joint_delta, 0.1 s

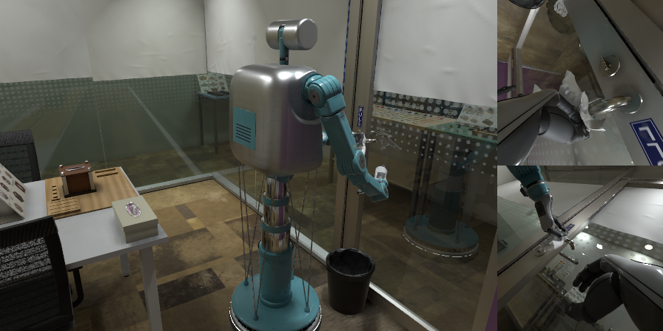R joints 19 13 -27 43 -10 49 26, 526 -143 862, 72 48 -50, 42 27 87, 30, tips 15 24 124, 24 69 126, 7 70 125. L joints 60 25 -107 82 -54 -49 -30, 582 61 1023, 85 -17 50, -36 50 79, 0, tips 13 -42 125, 20 -50 125, 4 -51 126. Torso joints 433. Base. Camera -866 -1213 1517, 48 81 -34, 86 -52 -2

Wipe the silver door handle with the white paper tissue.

R502500499497500501501501t500500500 L502449494467526489486500t503486495i500508497m500505497 B500500500
